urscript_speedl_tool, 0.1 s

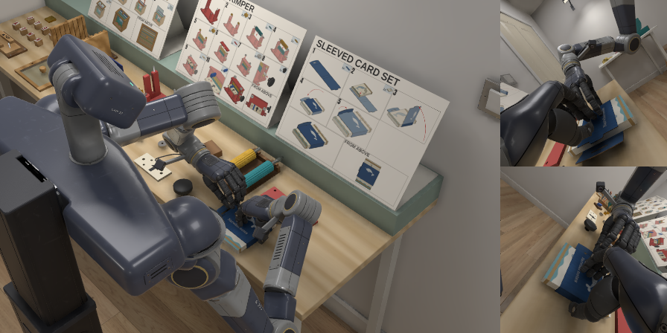R -5 1220 1093, -12 98 14, -68 -18 71, 55, tips 15 12 124, 21 82 125, 4 82 126, -13 83 122, -28 84 109. L -60 1191 1162, 44 77 -47, -54 64 55, 13, tips 15 -33 124, 21 -61 125, 4 -61 125, -13 -62 122, -28 -64 109. Base. Camera 2067, 0 67 74, 100 1 0

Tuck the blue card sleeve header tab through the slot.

speedl(in_tool([0.000, 0.000, 0.000, 0.00, 0.00, 0.00]), a=5) # right
rq_move(107) # right
set_thumb([0.000, 0.000, 0.000]) # right
set_index([0.000, 0.000, 0.000]) # right
set_middle([0.000, 0.000, 0.000]) # right
set_ring([0.000, 0.000, 0.000]) # right
set_little([0.000, 0.000, 0.000]) # right
speedl(in_tool([0.003, 0.001, 0.000, 0.00, 0.00, 0.00]), a=5) # left
rq_move(219) # left
set_thumb([0.000, 0.000, 0.000]) # left
set_index([0.000, 0.000, 0.000]) # left
set_middle([0.000, 0.000, 0.000]) # left
set_ring([0.000, 0.000, 0.000]) # left
set_little([0.000, 0.000, 0.000]) # left
set_base([0.000, 0.000, 0.00])
